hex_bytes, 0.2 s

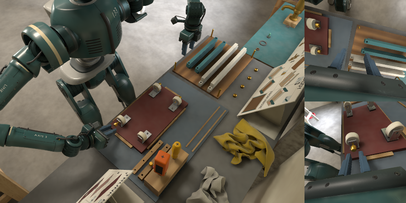R -155 904 506, 55 54 64, 76 0 -65, 21. L 187 767 866, 1 100 0, 65 0 76, 50. Base. Camera 963, 2 81 59, 100 -2 0

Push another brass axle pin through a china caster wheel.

8037FC804800800800FFF8008008008008008008B3800800800
